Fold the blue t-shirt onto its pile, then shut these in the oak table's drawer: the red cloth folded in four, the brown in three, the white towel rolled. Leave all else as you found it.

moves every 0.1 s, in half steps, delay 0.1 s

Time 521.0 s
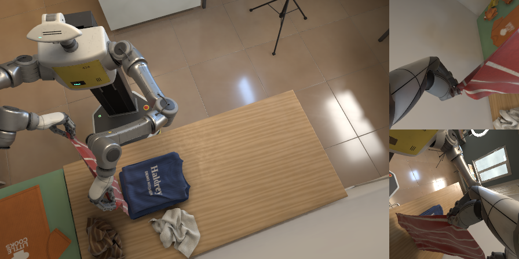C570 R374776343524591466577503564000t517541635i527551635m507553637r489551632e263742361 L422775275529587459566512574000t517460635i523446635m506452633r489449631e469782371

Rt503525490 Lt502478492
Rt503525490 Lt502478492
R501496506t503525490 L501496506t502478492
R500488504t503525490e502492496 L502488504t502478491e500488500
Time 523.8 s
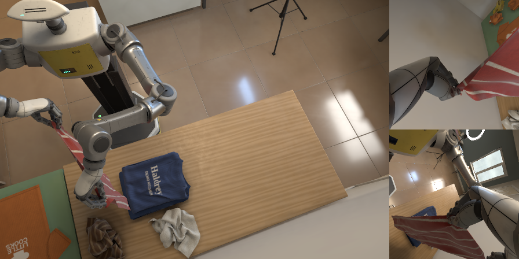C570 R374745343525591465577504564000t517541635i527551635m507553637r489551632e263711361 L422744274529587459566512574000t517460635i523446635m506452633r489449631e469750371

Rt503525490 Lt502478492
Rt503525490 Lt502478492
Rt503525490 Lt502478491
Rt503525490 Lt502478491
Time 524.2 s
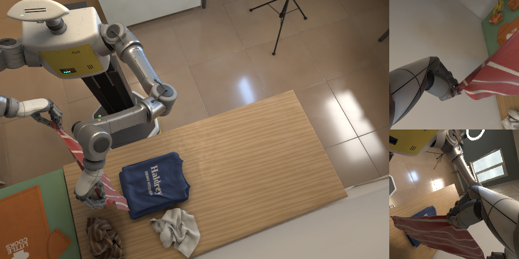C570 R374745343525591465577504564000t517541635i527551635m507553637r489551632e263711361 L422744274529587459566512574000t517460635i523446635m506453633r489449631e469750371

Rt503525490 Lt502478492
Rt503525490 Lt502478492
Rt503525490 Lt502478492
Rt503525490 Lt502478492
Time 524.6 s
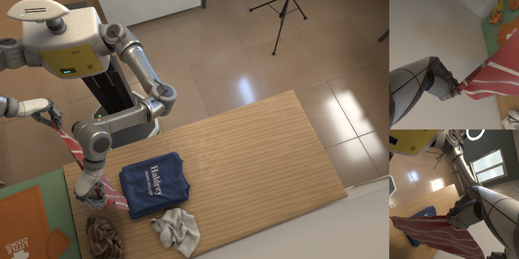C570 R374745343525591465577504564000t517541635i527551635m507553637r489551632e263711361 L422744274529587459566512574000t517460635i523446635m506453633r489449631e469750371

Rt503525490 Lt502478492
Rt503525490 Lt502478492
Rt503525490 Lt502479491
Rt503525490 Lt502479491
Rt503525490 Lt502479491
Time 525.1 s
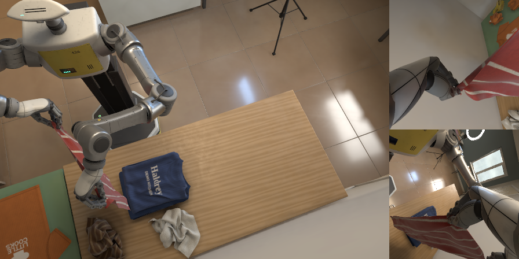C570 R374745343525591465577504564000t517541635i527551635m507553637r489551632e263711361 L422744274529587459566512574000t517460635i523446635m506452633r489449631e469750371

Rt503525490 Lt502478492
Rt503525490 Lt502478492
Rt503525490 Lt502478492
Rt503525490 Lt502478492
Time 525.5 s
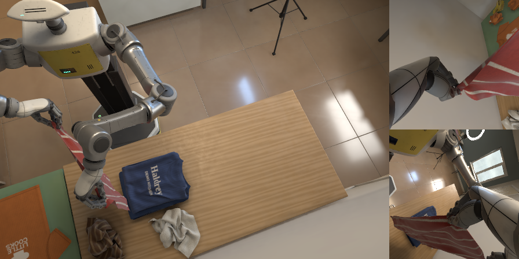C570 R374745343525591465577504564000t517541635i527551635m507553637r489551632e263711361 L422744274529587459566512574000t517460634i523446635m506453633r489449631e469750371

Rt503525490 Lt502478492
Rt503525490 Lt502478492
Rt503525490 Lt502478492
Rt503525490 Lt502478492
Rt503525490 Lt502478491
Rt503525490 Lt502478491
Rt503525490 Lt502479491
Rt503525490 Lt502479492
Rt503525490 Lt502478492
Rt503525490 Lt502478492 B500501500
Rt503525490 Lt502478492 B499505499
Rt503525490 Lt502478492 B498510498
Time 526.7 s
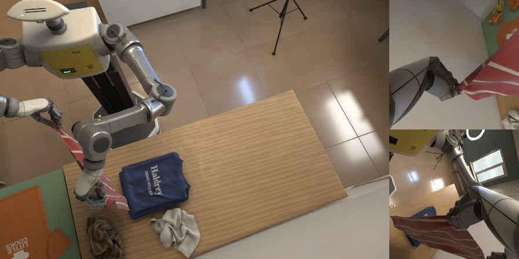C570 R374745343525590465577503564000t517541635i527551635m507553637r489551632e263711361 L422744274529587459566512574000t517460634i523446635m506453633r489449631e470750371

Rt503525490 Lt502478492 B497514498
Rt503525490 Lt502478492 B496518498
Rt503525490 Lt502478491 B495522497
Rt503525490 Lt502479491 B494526496
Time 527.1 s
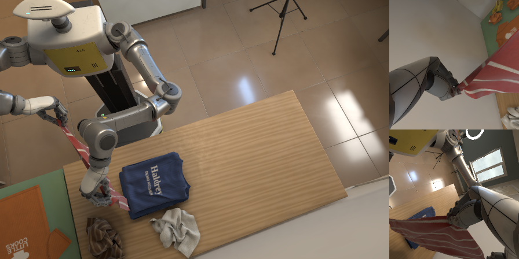C570 R380745346524590465577503563000t517541635i527551635m507553637r489551632e268711364 L427744277529587459567512573000t517460635i523446635m506453633r489449631e475750373

Rt503525490 Lt502479491 B494530496
Rt503525490 Lt502478492 B493534495
Rt503525490 Lt502478492 B492538495
Rt503525490 Lt502478492 B491541495
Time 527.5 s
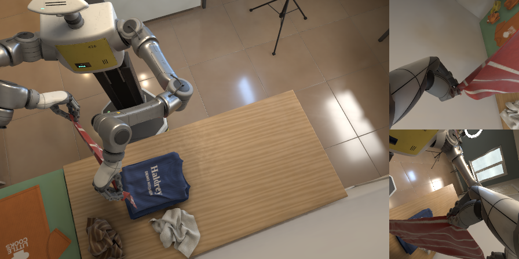C570 R391745351524590465578503562000t517541635i527551635m507553637r489551632e279711370 L437744281528587459568512572000t517460634i523446635m506453633r489449631e486750376

Rt503525490 Lt502478492 B491545494
Rt503525490 Lt502478492 B490549493
Rt503525490 Lt502478492 B489551493
Rt503525490 Lt502478492 B489554493
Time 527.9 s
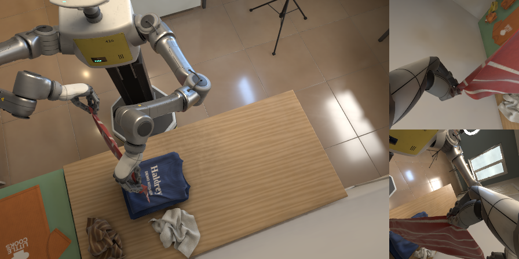C570 R411745359523590464580503560000t517541635i527551635m507553637r489551632e301711382 L456744289527587458569512571000t517460635i523446635m506453633r489449631e508750383

Rt503525490 Lt502478491 B488557492
Rt503525490 Lt502479491 B487560491
Rt503525490 Lt502479491 B487562491
Rt503525490 Lt502478492 B487565491
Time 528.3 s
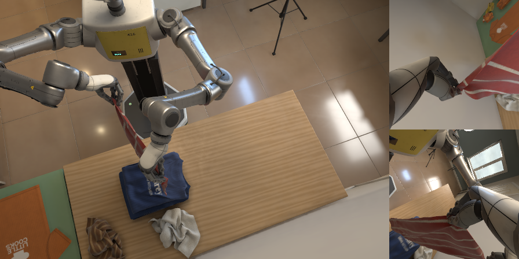C570 R430745367522590464581503559000t517541635i527551635m507553637r489551632e317711390 L473744295526587458571512569000t517460634i523446635m506453633r489449631e524750388

Rt503525490 Lt502478492 B487566491
Rt503525490 Lt502478492 B486568491
Rt503525490 Lt502478492 B485570491
R503498504t503525490 Lt502478492 B486570490
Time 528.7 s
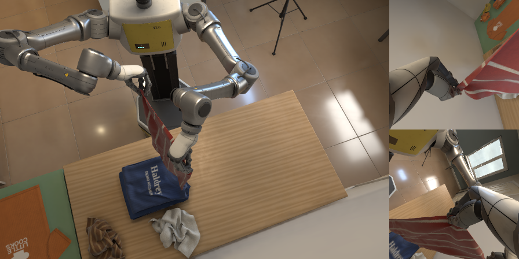C570 R455745376521591463583503556000t517541635i527551635m507553637r489551632e343711403 L496744304525587457573512567000t517460634i523446635m506453633r489449631e550750394

Rt503525490 Lt502478492 B486571490
Rt503525490 Lt502478491 B485572490
Rt503525490 Lt502478491 B485573490
Rt503525490 Lt502478491 B485573490
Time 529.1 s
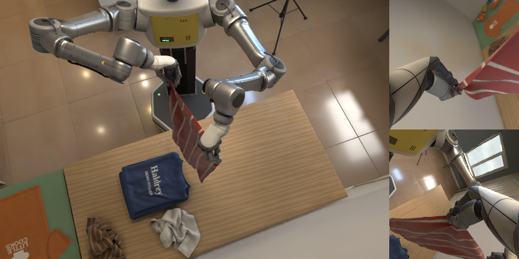C570 R483745386520590462584504554000t517541635i527551635m507553637r489551632e371711415 L521744312524587456575512565000t517460634i523446635m506453633r489449631e577750401

Rt503525490 Lt502478492 B485573490
Rt503525490 Lt502478492 B485573490
Rt503525490 Lt502478492 B485572490
Rt503525490 Lt502478491 B485571490
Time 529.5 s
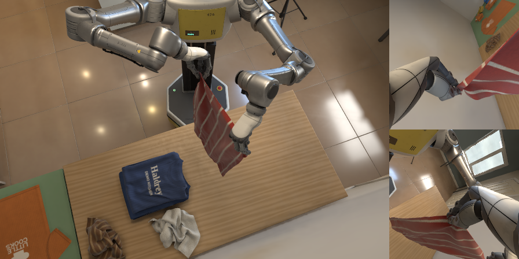C570 R514744395519591462586504551000t517541635i527551635m507553637r489551632e407711430 L551744320522587455577512562000t517460635i523446635m506453633r489449631e613750408

Rt503525490 Lt502478491 B486570491
Rt503525490 Lt502478491 B486569491
Rt503525490 Lt502478492 B486568491
Rt503525490 Lt502478492 B486566491
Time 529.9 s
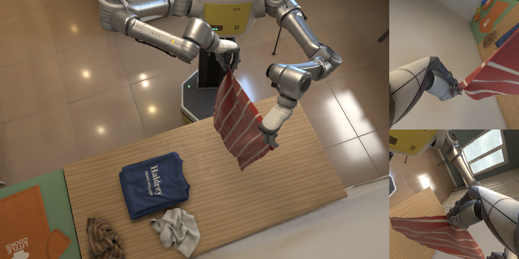C570 R538745402518591461587504549000t517541635i527551635m507553637r489551632e428711438 L572744326521587455579512560000t517460634i523446635m506453633r489449631e633750411

Rt503525490 Lt502478492 B487563491
Rt503525490 Lt502478491 B488561491
Rt503525490 Lt502479491 B488559492
Rt503525490 Lt502479491 B488556492
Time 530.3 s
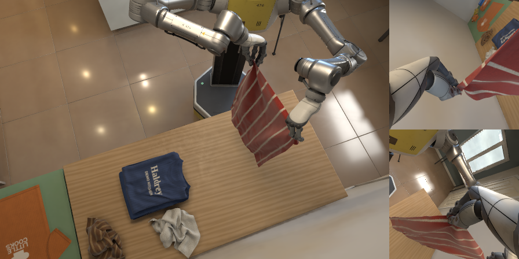C570 R563744408517590461589504546000t517541635i527551635m507553637r489551632e454711447 L595744331520587454580513558000t517460634i523446635m506453633r489449631e658750415

Rt503525490 Lt502478492 B489554493
Rt503525490 Lt502478492 B489551493
Rt503525490 Lt502478492 B490547493
Rt503525490 Lt502478492 B491543494
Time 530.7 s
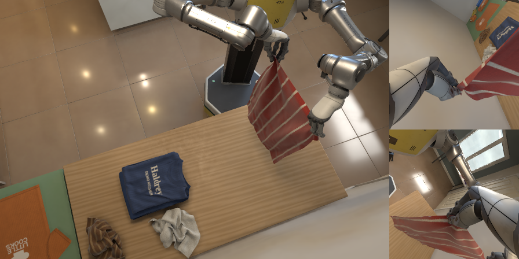C570 R584745412516591461590504544000t517541635i527551635m507553637r489551632e477711454 L614744334519587454582513556000t517460634i523446635m506453633r489449631e680750417

Rt503525490 Lt502478492 B492540495
Rt503525490 Lt502478492 B492537495
Rt503525490 Lt502478491 B493533495
Rt503525490 Lt502479491 B494529496
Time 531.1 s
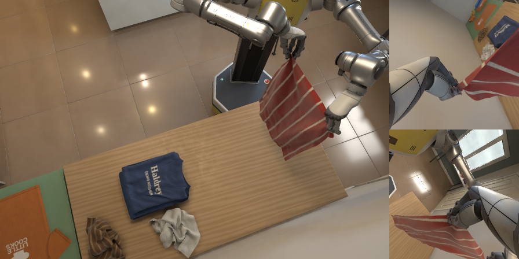C570 R599745415515591460590504543000t517541635i527551635m507553637r489551632e493711459 L628744337518587453583513555000t517460635i523446635m506453633r489449631e696750419

Rt503525490 Lt502479491 B495525497
Rt503525490 Lt502478492 B496521497
Rt503525490 Lt502478492 B496517497
Rt503525490 Lt502478492 B497512498
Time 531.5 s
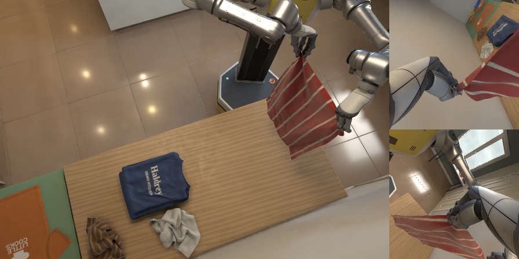C570 R609745417515591460591504542000t517541635i527551635m507553637r489551632e506711463 L638744338517587453583513554000t517460634i523446635m506453633r489449631e708750419

Rt503525490 Lt502478492 B498508499
Rt503525490 Lt502478492
Rt503525490 Lt502478492
Rt503525490 Lt502478491
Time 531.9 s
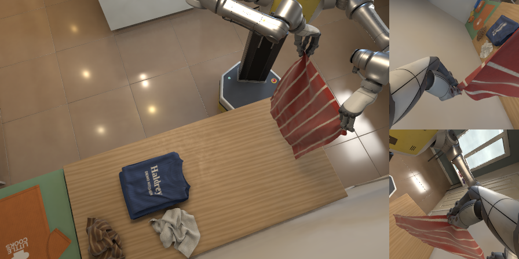C570 R611744418514591460591504541000t517541635i527551635m507553637r489551632e508711464 L639744339517587453583513554000t517460634i523446635m506453633r489449631e710750420

Rt503525490 Lt502479491
Rt503525490 Lt502479491
Rt503525490 Lt502478492
Rt503525490 Lt502478492
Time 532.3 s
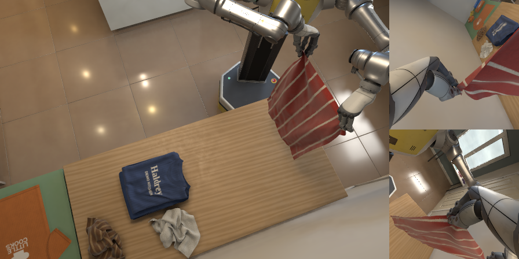C570 R610745417515591460591503541000t517541635i527551635m507553637r489551632e507711464 L638744339517587453583512554000t517460634i523446635m506453633r489449631e709750420

Rt503525490 Lt502478492
Rt503525490 Lt502478492
Rt503525490 Lt502478492
Rt503525490 Lt502478492
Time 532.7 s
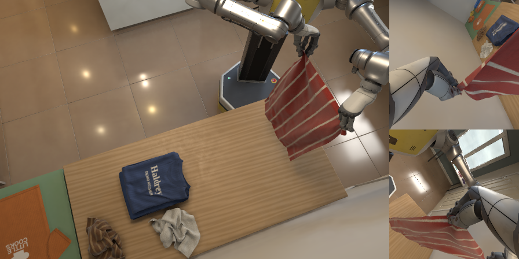C570 R610744418515591460591504541000t517541635i527551635m507553637r489551632e507711464 L639744339517587453583512554000t517460634i523446635m506453633r489449631e709750420

Rt503525490 Lt502478491
Rt503525490 Lt502479491
Rt503525490 Lt502479491
R513498508t503525490 L515498508t502478492
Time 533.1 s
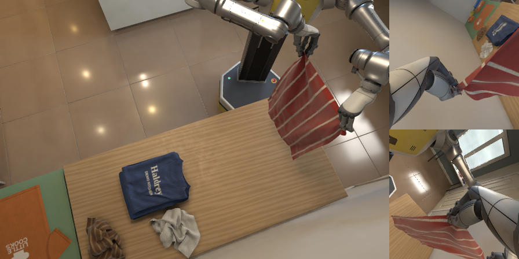C570 R610745418515591460591504541000t517541635i527551635m507553637r489551632e507711464 L639744339517587453583512554000t517460634i523446635m506453633r489449631e709750420

R535498514t503525490 L534498516t502478492
R550498520t503525490 L548498520t502478492
R556498521t503525490 L554498521t502478492
R554498521t503525490 L552498520t502478492
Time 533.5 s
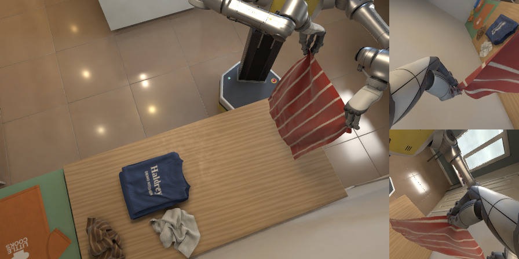C570 R619744421514591460591504541000t517541635i527551635m507553637r489551632e513708461 L647744342517586453583513554000t517460634i523446635m506453633r489449631e718752422

R550498520t503525490 L548498520t502478492
R546498520500502500500t503525490 L546498520t502478491
R546498520t503525490 L544498519500502500500t502479491
R548498522t503525490 L546498520t502479491
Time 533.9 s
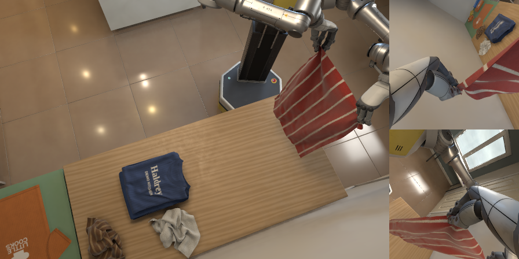C570 R629745424514591460591504541000t517541635i527551635m507553637r489551632e519705458 L657744345517586453583513554000t517460634i523446635m506453633r489449631e724753425

R548498520t503525490 L548498520t502478492
R548498520t503525490 L548498520502500500500t502478492
R548498520t503525490 L548498520t502478492
R546498520t503525490 L546498520t502478492
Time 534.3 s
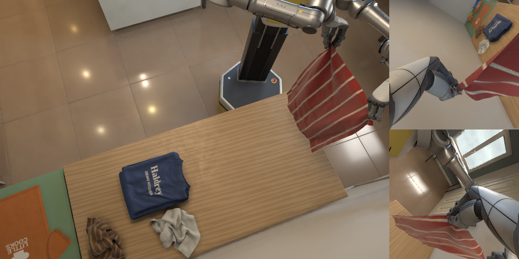C570 R640744428514591460591504541000t517541635i527551635m507553637r489551632e528701456 L667744349516587453584513553000t517460634i523446635m506453633r489449631e733755430

R546498520t503525490 L546498520t502478492
R546498522498502498500t503525490 L544498519t502478492
R546498522t503525490 L544498519t502478491
R546498520t503525490 L544498521500502500500t502479491
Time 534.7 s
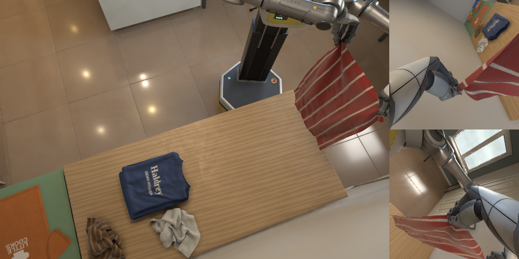C570 R651744431514591460592504540000t517541635i527551635m507553637r489551632e537697455 L678744353516587453584513553000t517460635i523446635m506453633r489449631e741756435

R544498519t503525490 L546498520t502479491
R532498516t503525490 L533498514t502478492
R513498510t503525490 L511496507t502478492
Rt503525490 L496496503t502478492
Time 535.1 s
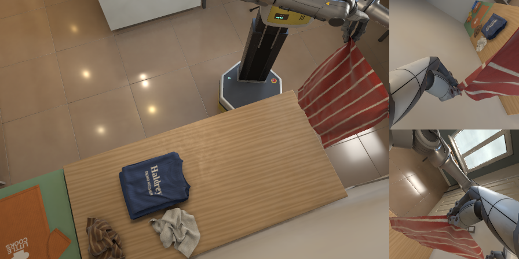C570 R660744434513591460592504540000t517541635i527551635m507553637r489551632e546694454 L687744356516587452584514552000t517460634i523446635m506453633r489449631e748756441

Rt503525490 Lt502478492
Rt503525490 Lt502478492
Rt503525490 Lt502478492
Rt503525490 Lt502479491
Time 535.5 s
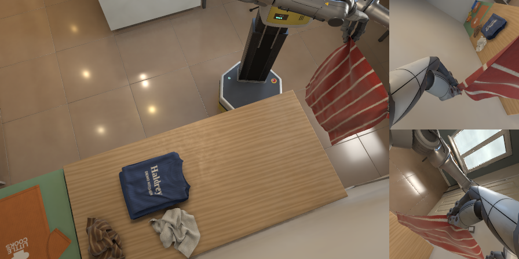C570 R659744434514590460592504540000t517541635i527551635m507553637r489551632e546694454 L686744355516587453584513552000t517460635i523446635m506453633r489449631e748756441

R501498506t503525490 L503496506t502479491
R497496506t503525490 Lt502479491
Rt503525490 Lt502478492
Rt503525490 Lt502478492
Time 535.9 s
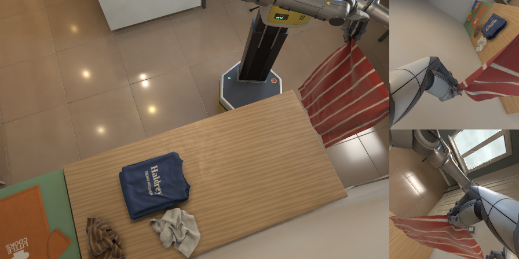C570 R660744435514590460592504540000t517541635i527551635m507553637r489551632e546694454 L687744356516587453584513552000t517460634i523446635m506453633r489449631e748756441

Rt503525490 Lt502478492
Rt503525490 Lt502478492
Rt503525490 Lt502478492
R500502504t503525490 L500500504t502478492
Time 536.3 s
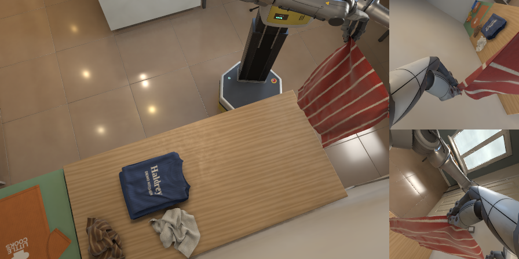C570 R659744434514590460592504540000t517541635i527551635m507553637r489551632e546694454 L687744356516587453584513552000t517460634i523446635m506453633r489449631e748756441

R498510504t503525490e502512498 L498508504t502478491e498508498
R496522503t503525490e502528498 L496522503t502478491e498522498
R496534503t503525490e500542496 L496536503t502479491e496538498
R498546502t503525490e501548494 L496546502t502478492e498546498
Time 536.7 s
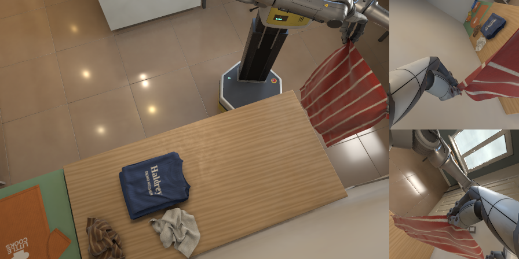C570 R660748435514590460592504540000t517541635i527551635m507553637r489551632e546696455 L687748356516587453584513552000t517460634i523446635m506453633r489449631e748758441

R498552502t503525490e503550492 L498552502t502478492e498550498
R498546504t503525490e501548494 L500546504t502478492e498548498
R497538506t503525490e500544496 L498536504t502478492e497542496
R497536506t503525490e502544496 L495534505t502478491e495540495
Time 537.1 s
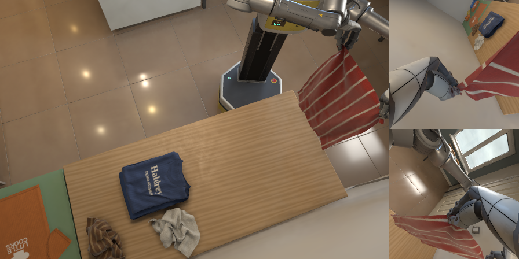C570 R660759434514590460592504540000t517541635i527551635m507553637r489551632e546706454 L687759356516587453584513552000t517460634i523446635m506453633r489449631e749769442

R498538504t503525490e503546494 L495538505t502478491e495542495
R498540504t503525490e503546494 L498540504t502479491e497544496
R498538502t503525490e503544494 L498538502t502479492e497542496
R498536502t503525490e500544496 L498536502t502478492e497540496
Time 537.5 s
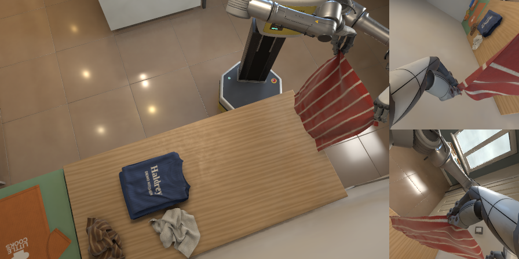C570 R660768435514590460592504540000t517541635i527551635m507553637r489551632e546715454 L687768356516587453584513552000t517460634i523446635m506453633r489449631e749778442

R498536504t503525490e500544496 L498534504t502478492e495540495
R497528506t503525490e500542498 L498528504t502478492e493536495
R498514504t503525490e502530498 L498514504t502478492e493522495
Rt503525490 Lt502478491
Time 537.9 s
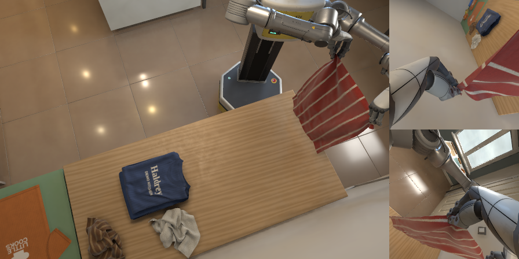C570 R660775435514590460592504540000t517541635i527551635m507553637r489551632e546723454 L687775356516587453584513552000t517460634i523446635m506453633r489449631e748786441

Rt503525490 Lt502478491
Rt503525490 Lt502479491
Rt503525490 Lt502479492
Rt503525490 Lt502478492
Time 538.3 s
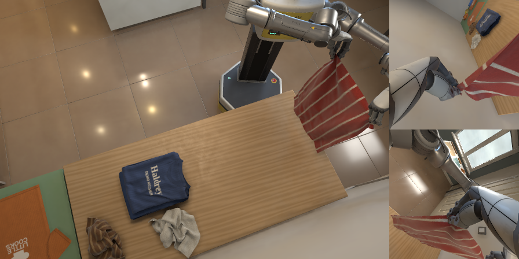C570 R660775435514590460592504540000t517541635i527551635m507553637r489551632e546724455 L687775356516587453584513552000t517460634i523446635m506453633r489449631e748787441

Rt503525490 Lt502478492
Rt503525490 Lt502478492
Rt503525490 Lt502478492
R496504503t503525490 L498502504t502478491
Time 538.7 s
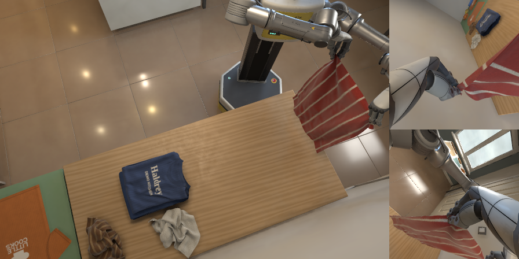C570 R660775434514590460592504540000t517541635i527551635m507553637r489551632e546725455 L687775356516587453584513552000t517460634i523446635m506453633r489449631e748787441

R494518503t503525490 L494518501t502478491
R492532501502500500500t503525490 L492532501t502479491
R492538499t503525490 L492538499t502478492
R490538499502500500500t503525490 L490536499t502478492
